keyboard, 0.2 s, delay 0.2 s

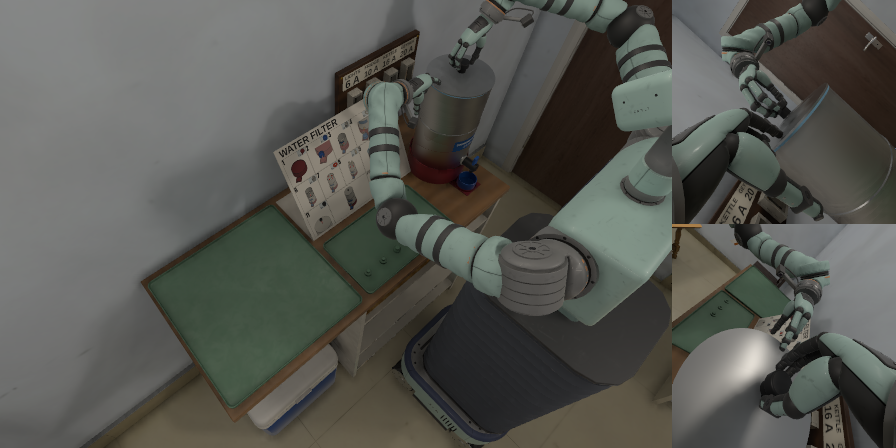R 343 679 963, 1 100 0, -89 1 -45, 33, tips 13 16 105, 18 62 105, 3 63 105. L 247 732 894, 41 82 41, -58 58 -57, 58, tips 12 11 103, 13 -84 105, 6 -36 62. Base. Camera 1870, 0 83 55, 100 0 0

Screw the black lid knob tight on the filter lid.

R> r1 q1 x21 thumb 0 8 -2 index 0 -5 -1 middle 0 -1 0 L> x15
